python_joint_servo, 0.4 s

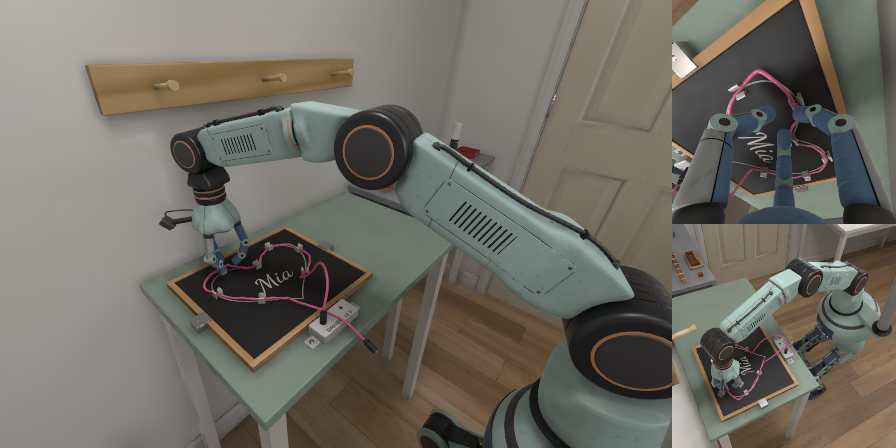R joints -16 46 49 -4 77 75, 607 169 836, -5 -2 -100, 53 -85 -1, 25, tips 0 -20 146, 17 10 146, -18 10 147. Torso joints 129. Base. Camera 50 448 1271, 56 -66 -50, -75 -66 3
arm.servo_j([-0.276, 0.797, 0.854, -0.066, 1.346, 1.301])
arm.gripper.move(0.025)
arm.move_thumb(0.000, -0.020, 0.146)
arm.move_index(0.017, 0.010, 0.146)
arm.move_middle(-0.018, 0.010, 0.147)
torso.move(0.129)
base.move(0.000, 0.000, 0.000)

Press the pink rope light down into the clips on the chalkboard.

arm.servo_j([-0.263, 0.892, 0.692, -0.067, 1.370, 1.307])
arm.gripper.move(0.024)
arm.move_thumb(0.000, -0.021, 0.147)
arm.move_index(0.017, 0.009, 0.147)
